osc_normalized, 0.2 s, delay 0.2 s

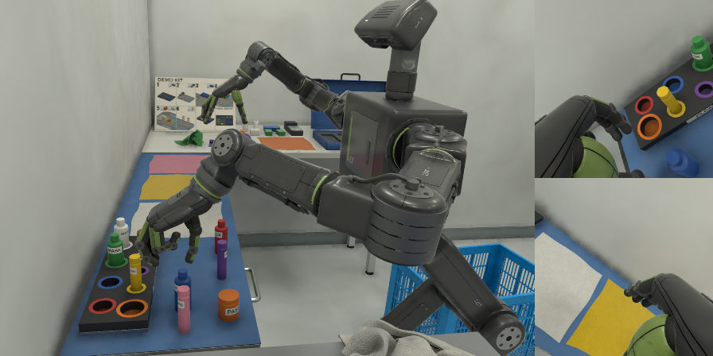R 383 -378 1059, 0 0 -100, 100 0 0, 96, tips 15 -12 123, 21 106 124, 4 106 125, -13 107 122, -28 104 102. L 523 233 937, 1 0 -100, -100 0 -1, 44, tips 15 -17 125, 24 -76 125, 6 -76 125, -10 -40 66, -22 -39 60. Base. Camera 491 934 1321, -17 -93 -32, -98 17 5

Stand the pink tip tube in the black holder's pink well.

[0.000, 0.000, 0.000, 0.000, 0.000, 0.000, -1.00, 0.000, 0.000, 0.000, 0.000, 0.000, 0.000, 0.000, 0.000, 0.000, 0.000, 0.000, 0.000, 0.000, 0.000, 0.000, -0.026, 0.036, -0.132, 0.000, 0.000, 0.000, 0.09, 0.000, 0.000, 0.000, 0.000, 0.000, 0.000, 0.000, 0.000, 0.000, 0.000, 0.000, 0.000, 0.000, 0.000, 0.000, 0.000, 0.000, 0.000]
